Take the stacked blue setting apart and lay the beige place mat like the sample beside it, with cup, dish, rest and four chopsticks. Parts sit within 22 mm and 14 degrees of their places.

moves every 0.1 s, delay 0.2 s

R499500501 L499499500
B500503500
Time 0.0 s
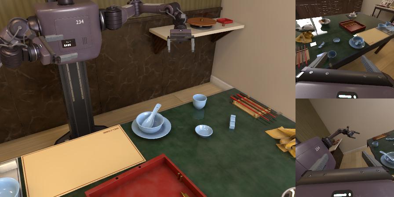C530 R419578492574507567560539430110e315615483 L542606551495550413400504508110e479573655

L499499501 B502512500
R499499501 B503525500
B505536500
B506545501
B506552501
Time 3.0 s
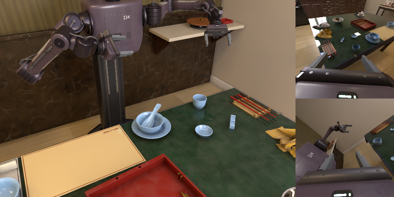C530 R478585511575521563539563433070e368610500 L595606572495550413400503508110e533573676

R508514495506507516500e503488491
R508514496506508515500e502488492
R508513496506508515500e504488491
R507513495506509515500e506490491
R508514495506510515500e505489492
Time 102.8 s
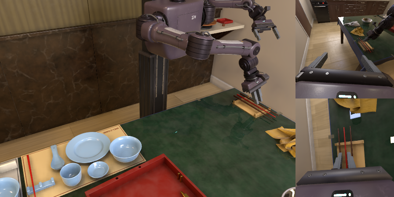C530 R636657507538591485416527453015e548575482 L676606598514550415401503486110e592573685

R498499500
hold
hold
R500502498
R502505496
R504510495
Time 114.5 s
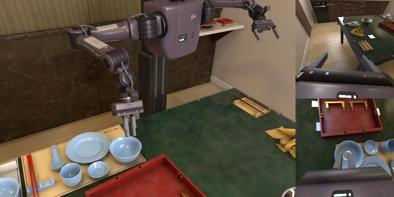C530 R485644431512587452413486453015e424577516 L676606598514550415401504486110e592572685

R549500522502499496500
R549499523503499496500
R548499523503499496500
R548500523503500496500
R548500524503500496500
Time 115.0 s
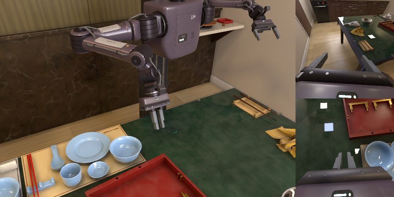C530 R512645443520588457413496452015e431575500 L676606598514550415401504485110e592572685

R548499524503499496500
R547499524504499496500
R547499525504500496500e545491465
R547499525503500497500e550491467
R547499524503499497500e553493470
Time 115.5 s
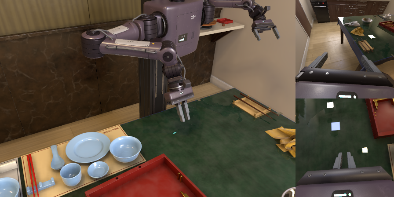C530 R540645456526589463413505451015e448572479 L676606598514550415401503485110e592572685

R547500526504499497500e553495477
R546499526504500497500e556494481
R546499527504500497500e557496486
R546499526504499497500e556497491
R546499526504499498500e555499496
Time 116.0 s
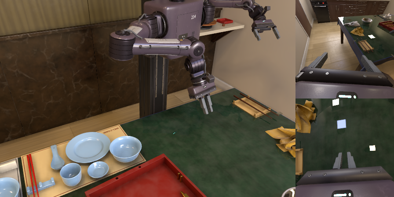C530 R566645469531590469414513451015e478568464 L676606598514550415401503485110e592572685

R546499527504499498500e554500500
R545500528504499498500e550500504 Le501502500
R544499527504500498500e548500508
R544499527504500498500e547503511
R545499528504499498500e545502514
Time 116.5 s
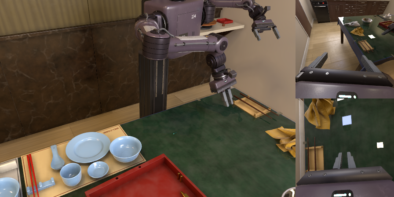C530 R593645484535591476415520451015e508567463 L676606598514550415401504485110e592572685

R544500528504499498500
R544501527503500498500
R542505525503500499500
R535516519503500499500
R526526510
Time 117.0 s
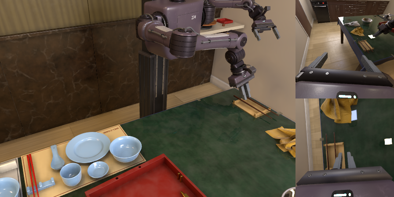C530 R618645499537591482416525453015e532568471 L676606598514550415401503485110e592572685

R514525503501500499500
R505518499
R500509499
hold
R499499500
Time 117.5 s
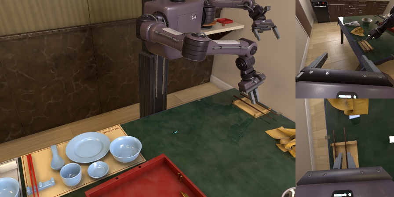C530 R631656504537592485416527454015e543575478 L676606598514550415401503485110e592572685

hold
hold
R499502497
R500505495
R502510494500499500500
R504513494
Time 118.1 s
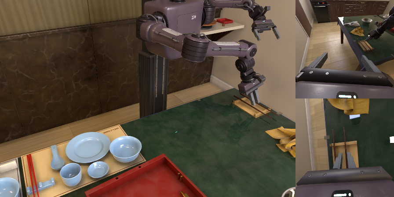C530 R631657504538591485416527454015e543576478 L676606598514550414401503485110e592572685

R504511496
R502508498
R500504500
hold
hold
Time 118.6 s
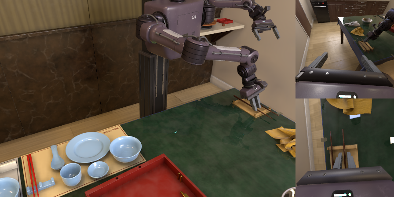C530 R634663501538592486416527453015e543579479 L676606598514550415401503486110e592572685

R499499500500500500485
hold
hold
hold
hold
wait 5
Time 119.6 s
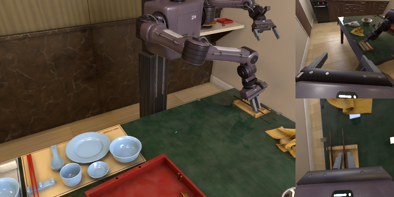C530 R634664501538592486416527453013e544579479 L676606598514550415401503486110e592572685

R499498500
R499492500
R499483500
R498470500e500482498
R498462500
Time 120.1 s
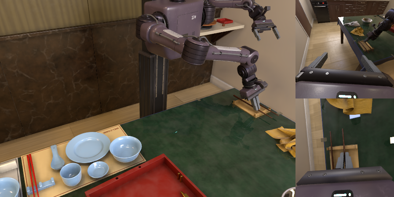C530 R634662501538592486416527453004e544578479 L676606598514550415401503486110e592572685

R499467501
R499479500
R499489500
hold
hold
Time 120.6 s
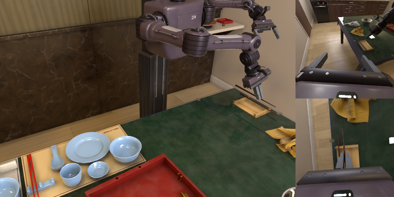C530 R634647502538591486416527453004e543570478 L676606598514550414401503486110e592572685

hold
hold
R498499500
R497499500
hold
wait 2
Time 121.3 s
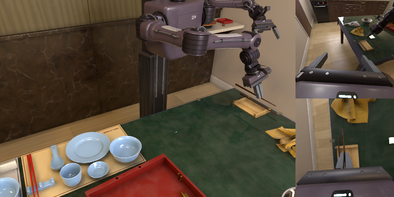C530 R633646501538592486416527453004e543569478 L676606598514550415401503486110e592572685

R493499497
R484499492499500500500
R471499485498500500500
R459499480497500501500
R453499477497501501500
R451499476496501501500
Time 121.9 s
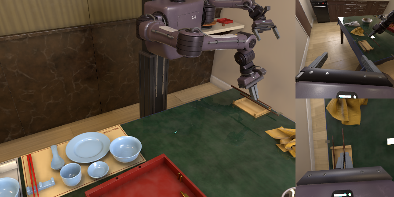C530 R624646497537591484416526452004e537569473 L676606598514550414401503486110e592572685

R451499476496500502500e460495485
R451499476497500502500e457495487
R451499476497500502500e455497490
R450499476496500502500e454497493
R450500476496501502500
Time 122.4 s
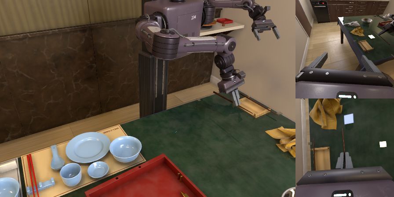C530 R598646484535591477415521451004e513567464 L676606598514550414401503486110e592573685

R451499476497501502500
R450501476497500502500
R450499476496500502500
R450499476497501502500
R450500477497501503500
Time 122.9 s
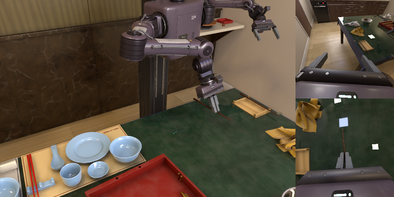C530 R570646470532590471414514450004e484568463 L676606598514550414401503486110e592573685

R450500477497501503500
R450500477497500503500
R450500477497500503500
R449499477497501503500
R450499477497501503500
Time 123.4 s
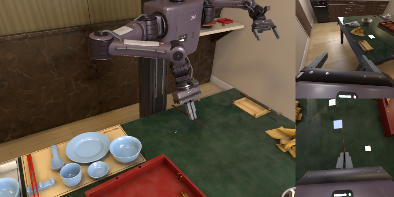C530 R543646457527590465413507450004e454571475 L676606598514550414401503486110e592573685

R450500477497501503500
R449500477497501504500e470509539
R450499478497500504500
R450499478497500503500
R449500478498501504500
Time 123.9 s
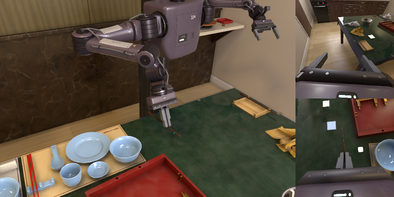C530 R515645445521589460413499452004e433575496 L676606598514550415401503486110e592572685

R450499478498501504500
R450499478497501504500e492505524
R449499479497501504500
R449499479498501504500
R449499479498500505500e497498511
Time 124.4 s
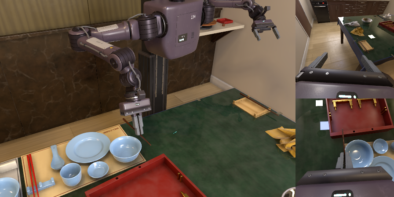C530 R487645432514589456412491453004e425578513 L676606598514550415401503486110e592572685

R450499479498500505500e499501507
R450499479498501505500e499500505
R449499479498501504500e500498502
R449500480499501504500e500497499
R450500480499501505500e501496495
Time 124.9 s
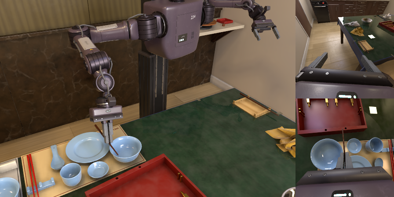C530 R459645420506588453413481454004e423577519 L676606598514550415401503486110e592572685

R450499479499501505500e502495491
R450498479499501505500e503497489
R450499480499501505500e504496485
R450499481499501505500e505496483
R450500481499501506500e506496480
